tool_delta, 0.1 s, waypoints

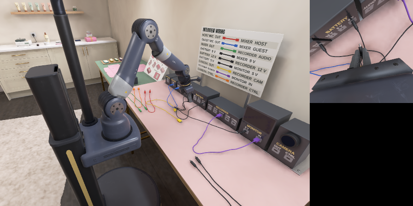R 228 514 913, 31 95 7, 21 0 -98, 11. Base. Camera 1429, -1 51 86, 100 1 0

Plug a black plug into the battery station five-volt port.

R520471533511509474490
